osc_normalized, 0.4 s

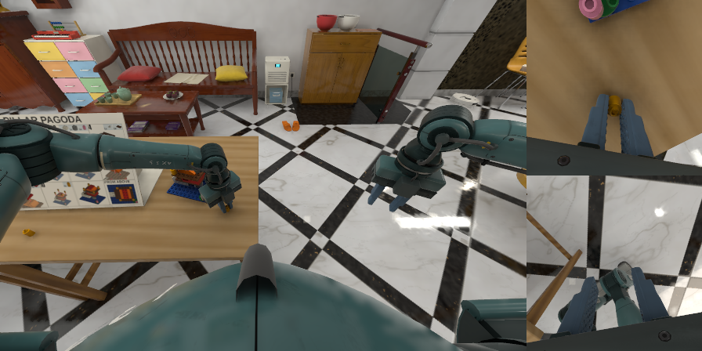R 358 -307 145, -1 0 -100, -45 -89 0, 39. L 440 111 19, 0 -1 -100, 65 -76 1, 15. Base. Head -1 46. Camera 110 -2 508, 69 -2 -72, -3 -100 0

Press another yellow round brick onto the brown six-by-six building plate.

[0.000, 0.000, 0.000, 0.000, 0.000, 0.000, 0.30, 0.070, 0.113, 0.256, 0.001, 0.000, -0.063, 1.00, 0.000, 0.000, 0.000, 0.000, 0.000]
